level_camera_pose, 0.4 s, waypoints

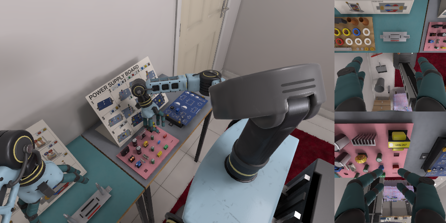R -37 720 567, 34 91 -24, 60 -1 80, 30, tips 18 -23 131, 19 23 131, -19 23 131, -19 -22 131. L -269 495 164, 0 100 0, 61 0 79, 112, tips 19 66 131, 19 -66 131, -19 -66 131, -19 66 131. Base. Camera 814, 1 73 68, 100 -2 0
R491680392534591476560499580030t500500500i500500500m500500500r500500500 L433624291500600500561500579112t500500500i500500500m500500500r500500500 B500500500

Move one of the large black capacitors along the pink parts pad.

R472681366533591475561500580030i500499500
